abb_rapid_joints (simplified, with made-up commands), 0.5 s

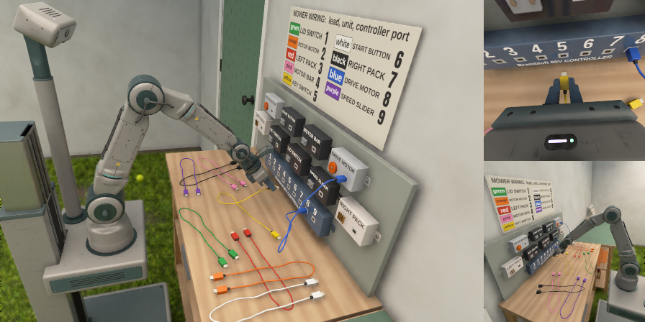R joints -2 17 -1 114 -5 8 6, 647 8 908, 66 0 -75, 0 -100 1, 17. Torso joints 374. Base. Camera 197 -908 1562, 29 83 -48, 95 -29 7
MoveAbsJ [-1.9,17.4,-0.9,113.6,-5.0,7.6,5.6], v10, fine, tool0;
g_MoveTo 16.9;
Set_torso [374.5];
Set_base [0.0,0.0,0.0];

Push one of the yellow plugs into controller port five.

MoveAbsJ [-1.6,20.1,-0.6,109.9,-4.9,8.2,5.7], v50, fine, tool0;
g_MoveTo 0.0;
Set_base [-0.1,0.0,0.0];
